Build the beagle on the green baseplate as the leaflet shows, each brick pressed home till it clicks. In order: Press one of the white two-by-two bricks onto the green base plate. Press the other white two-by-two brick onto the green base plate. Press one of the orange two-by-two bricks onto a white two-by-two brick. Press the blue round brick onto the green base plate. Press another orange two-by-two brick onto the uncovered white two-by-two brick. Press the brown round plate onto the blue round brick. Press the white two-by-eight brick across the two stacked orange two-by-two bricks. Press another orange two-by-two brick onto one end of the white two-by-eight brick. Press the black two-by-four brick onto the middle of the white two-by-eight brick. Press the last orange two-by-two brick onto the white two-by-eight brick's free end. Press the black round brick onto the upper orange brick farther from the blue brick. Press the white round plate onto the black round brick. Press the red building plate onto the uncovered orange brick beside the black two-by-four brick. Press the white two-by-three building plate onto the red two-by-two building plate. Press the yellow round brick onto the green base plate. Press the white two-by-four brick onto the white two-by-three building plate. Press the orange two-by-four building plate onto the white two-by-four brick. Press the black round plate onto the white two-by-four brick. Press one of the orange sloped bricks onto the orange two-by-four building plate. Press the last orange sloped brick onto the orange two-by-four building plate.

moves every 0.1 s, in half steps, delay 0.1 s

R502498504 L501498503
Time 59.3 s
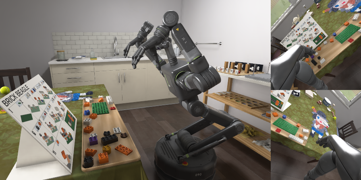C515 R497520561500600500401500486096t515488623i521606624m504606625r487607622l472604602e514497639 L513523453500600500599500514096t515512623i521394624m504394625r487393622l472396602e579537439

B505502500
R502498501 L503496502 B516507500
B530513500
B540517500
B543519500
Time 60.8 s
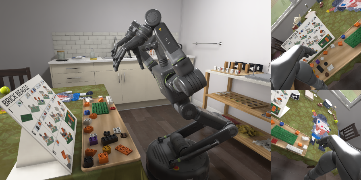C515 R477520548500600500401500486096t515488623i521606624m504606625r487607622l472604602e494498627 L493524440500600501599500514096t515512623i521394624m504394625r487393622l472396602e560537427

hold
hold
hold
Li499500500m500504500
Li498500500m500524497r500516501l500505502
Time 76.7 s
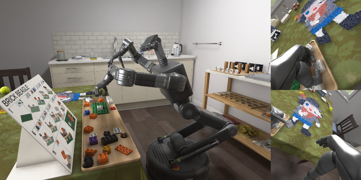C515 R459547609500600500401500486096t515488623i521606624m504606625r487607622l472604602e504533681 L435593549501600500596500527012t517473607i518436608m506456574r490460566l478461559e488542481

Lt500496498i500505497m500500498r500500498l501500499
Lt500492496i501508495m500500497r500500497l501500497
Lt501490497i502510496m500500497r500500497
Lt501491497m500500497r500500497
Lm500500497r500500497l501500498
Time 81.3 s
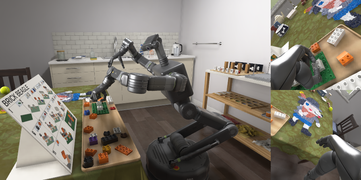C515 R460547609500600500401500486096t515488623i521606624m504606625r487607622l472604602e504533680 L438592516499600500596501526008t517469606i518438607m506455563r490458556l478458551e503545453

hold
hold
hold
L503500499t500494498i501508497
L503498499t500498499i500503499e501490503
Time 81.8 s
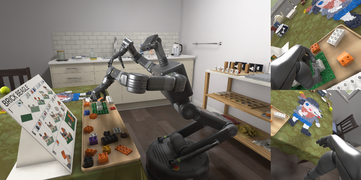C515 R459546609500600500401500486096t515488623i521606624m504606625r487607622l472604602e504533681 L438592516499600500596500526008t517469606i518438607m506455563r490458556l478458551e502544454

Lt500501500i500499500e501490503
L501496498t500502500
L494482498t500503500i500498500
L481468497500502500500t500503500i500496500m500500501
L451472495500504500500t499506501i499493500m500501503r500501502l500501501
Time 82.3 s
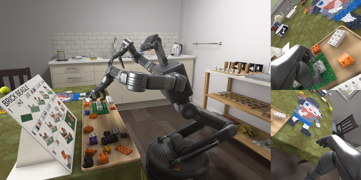C515 R459546609500600500401500486096t515488623i521606624m504606625r487607622l472604602e505532681 L437589516500600500596500526011t517472606i518436608m506455563r490458556l478458551e503543454

L424486492500506500500t500506501i499493500m500501506r500501504l501502505
L423502491500506500500t500504500i499495500m500500506l500501503
L438512493500506500500m500500506r500501506l501502505
L463518495m500500505l501501504
L483520496501502503500m500501504r500501505
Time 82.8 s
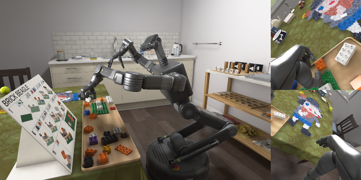C515 R459547609500600500401500486096t515488623i521606624m504606625r487607622l472604602e505532681 L420589514501600500598499521020t517478607i517429608m506456571r490460562l478460556e498544460

L497512498r500500502l500500502
Lr500500502
L503500499m500500501
hold
hold
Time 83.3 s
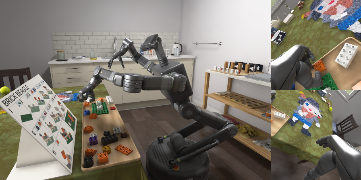C515 R459546609500600500401500486096t515488623i521606624m504606625r487607622l472604602e505532681 L418591514500600500598500521020t517478607i517428608m506457574r490460566l478461559e497546461

hold
L503502499
L503506499e499498502
L503508499
L501504498
L501502498
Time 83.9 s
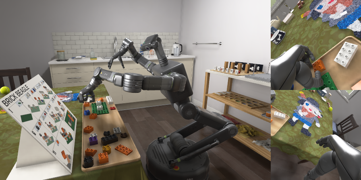C515 R459547609500600500401500486096t515488623i521606624m504606625r487607622l472604602e505533681 L419593514500600500598500521020t517478607i517428608m506457574r490460566l478461559e497545460

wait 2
L503498499
Lt500497500i500503500
Lt500495500i500505500
hold
Li500505500
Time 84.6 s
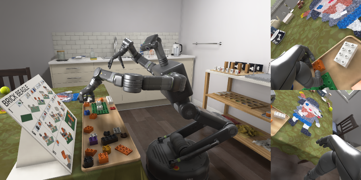C515 R459546609500600500401500486096t515488623i521606624m504606625r487607622l472604602e505532681 L419593514500600500598500521017t517476607i517431608m506457574r490460566l478461559e497546460

Lt500498500i500505500
Li500505500
Lt501498500i501505500
Lt501497500i501505500
Lt500496500i501505500
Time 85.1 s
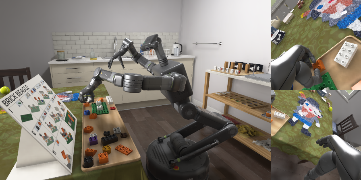C515 R459547609500600500401500486096t515488623i521606624m504606625r487607622l472604602e505532681 L419593514500600500598500521009t517472607i518438608m506457574r490460566l478461559e497546460

Lt500499499i500502499
Lt500495497i501505497m500500498r500500498l501500499
Lt501491495i502509494m500500497r500500497l501500497
L503496499t500493497i501507496m500500497
L503480499t500496497i501506496m500500497r500500497
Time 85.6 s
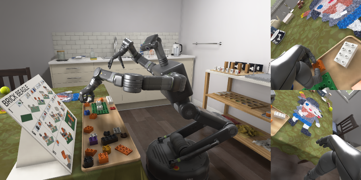C515 R459547609500600500401500486096t515488623i521606624m504606625r487607622l472604602e505533681 L419593514500600500598500521008t518470607i518439608m507457573r490460565l479461558e497546460

L506462499m500500497r500500497l501500498
L522444502500498500500m500500497l501499498
L543440504500496500500t500497498i501506497m500500497r500500497l500499498
L563456505500494500500m500500497l500500498
L575478506500492500500m500500497r500499497l500500498e521480478
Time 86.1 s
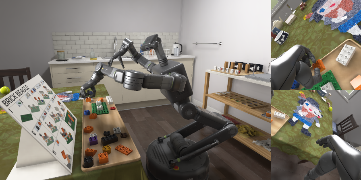C515 R459546609500600500401500486096t515488623i521606624m504606625r487607622l472604602e505532681 L423583515500600500597500522007t518470607i518438608m507457568r490460561l479460554e499541459

L568498506500494500500i501507497m500500497l500499498
L553510503500496500500t499495497i501508496r500499498l500499498
L532518502t500494497i502509496m500499498r500499498
L514520500t499498498i501506497l500499499
Lm500499499r500499499
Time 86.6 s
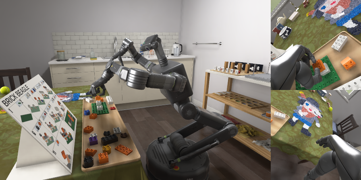C515 R459546609500600500401500486096t515488623i521606624m504606625r487607622l472604602e504533681 L438583516499600500596501527007t518470607i518438608m507456564r490459557l478459552e503539454

L503502499501500498500m500499499r500498499
hold
hold
L499500497500504500500
L499502497503508499500
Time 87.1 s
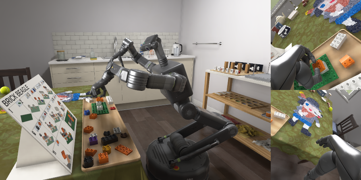C515 R459546609500600500401500486096t515488623i521606624m504606625r487607622l472604602e504533681 L438585516500600500596500527008t518470607i518438608m507455563r490457556l478458551e503540454

L499504497
L499504497
L503502499
L506500499
L506500502
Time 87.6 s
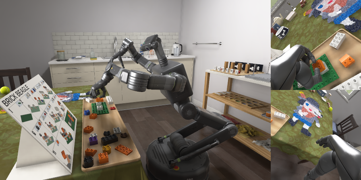C515 R459546609500600500401500486096t515488623i521606624m504606625r487607622l472604602e504533681 L438586516500600501597499523008t518470607i518438608m507455563r490457556l478458551e504542453

L502500504t499496498i501507497
L500502504t499495497i501508496
L497502501t499498498i501506497
L499504497t499497498i501507497
L502508497t500495497i502508496
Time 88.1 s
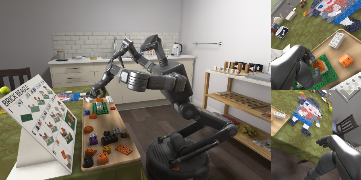C515 R460546609500600500401500486096t515488623i521606624m504606625r487607622l472604602e504533681 L438586516500600501597499523008t518470607i518438608m507455563r490457556l478458551e503542453

Lt500494497i502509496
Lt500493497
Lt500492496i502511495
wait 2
L502512497t499492496
L502520497
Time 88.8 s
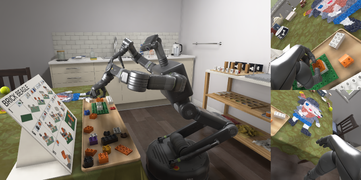C515 R459547609500600500401500486096t515488623i521606624m504606625r487607622l472604602e504533681 L438586516500600502597500523008t518470606i518438608m507455563r490457556l478458551e503542453

L501524498
L501526498
hold
hold
L501516498e499498502
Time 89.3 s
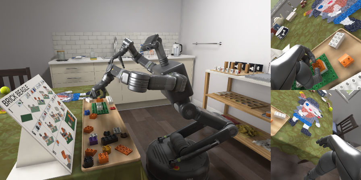C515 R460546609500600500401500486096t515488623i521606624m504606625r487607622l472604602e504533681 L438587516499600502597501524009t518470606i519438607m507455563r490457556l478458551e504543453

L501506498
L501504498
Lt500491496
hold
hold
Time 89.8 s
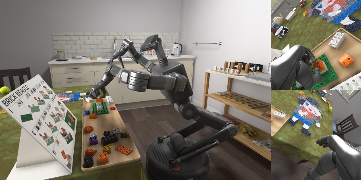C515 R459547609500600500401500486096t515488623i521606624m504606625r487607622l472604602e504533681 L437587516500600502597500523008t518470606i519438608m507455563r490457556l478458551e504542453

L503502499t500493497i501508497
L503498499t500498499i500503499
Lt500501500i500499500
L502496497t500502500
L501480491t500503500i500498500
L497464479499496502500t500503500i500497500
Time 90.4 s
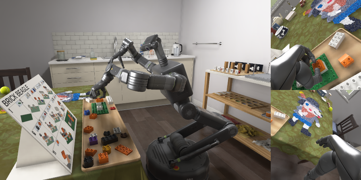C515 R459546609500600500401500486096t515488623i521606624m504606625r487607622l472604602e504533681 L438587516500600501597499523009t518470607i518438608m507455563r490457556l478458551e504542453

L490466449499490502500t499506500i499493500m500501502r500501501l500501501
L483478420500486500500t499506500i499492500m500501506r500501502l500500503
L479490403500484500500t499504500r500502506l500501504e531506467
L479498400500484500500i499497500m500500506r500501504l501503504e528508471
L479508403498484499500m500500506r500503504l501502505e526510474
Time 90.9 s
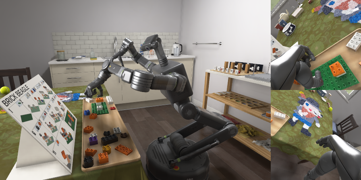C515 R459546609500600500401500486096t515488623i521606624m504606625r487607622l472604602e504533681 L434581501500600501595500532020t517478607i517429608m507456567r490458558l478459553e509541448

L479520410497486501500r500502503l500500503e521514478
L483532427499488502500m500500503r500501503l500500503
L489542447500490500500
L496536473m500500501r500500502
L501528491r500500502
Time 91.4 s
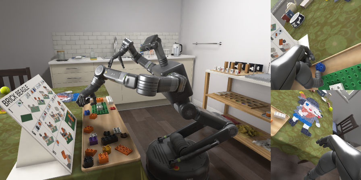C515 R459546609500600500401500486096t515488623i521606624m504606625r487607622l472604602e504533681 L429587480500600501590499543021t517478607i517428608m507456573r490461564l478461559e515545442

L503514499r500499501
L502504501r500499501
hold
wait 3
L500502500
L500506500
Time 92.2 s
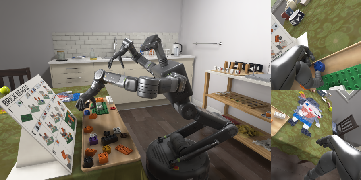C515 R459546609500600500401500486096t515488623i521606624m504606625r487607622l472604602e504533681 L429591479500600500590500544021t517478607i517428608m507456574r491460566l478461559e515547441

L502508501
L502506501
hold
hold
hold
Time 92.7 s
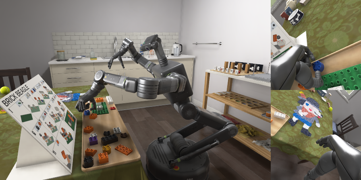C515 R459546609500600500401500486096t515488623i521606624m504606625r487607622l472604602e504533681 L429593479500600500590500544021t517478607i517428608m507456574r491460566l478461559e515547441

Lt500495500i500505500
hold
Li501505500
Lt500498500i501505500
Li501505500
Lt500498500i500505500
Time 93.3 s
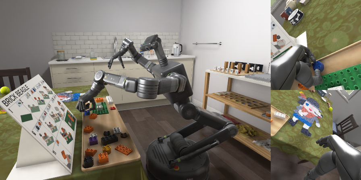C515 R459546609500600500401500486096t515488623i521606624m504606625r487607622l472604602e504533681 L429593479500600500590500544012t517473607i518435608m507456574r491460566l478461559e515547441

Lt500497500i500505500
Lt500496500i500505500
Lt501496500i501505500
L503498499t501497498i501504498m500500499
Lt501494496i502507495m500500497r500500497l501500498
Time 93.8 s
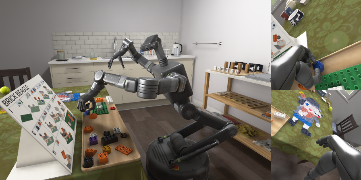C515 R459546609500600500401500486096t515488623i521606624m504606625r487607622l472604602e504533681 L428593479500600500590500544008t517471608i518439609m507456574r491460566l478461559e515547441

Lt501490494i502510493
L503490499m500500497l501499497
L504472500499502502500t500489495i502512494m500500497r500500497
L516460501499508502500m500500497l500500498
L537464502500516500500m500500497r500500497l500500498
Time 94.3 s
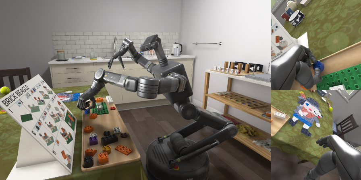C515 R459547609500600500401500486096t515488623i521606624m504606625r487607622l472604602e504533681 L429590479500600500590500543008t518470607i518439609m507456570r491460562l479460556e515547441

L549478501500522500500e541492474
L548496503500522500500m500500497r499500497l500499498
L537508502500516500500
L518518502m500500497r500499498l500499498
L506516502501502498500
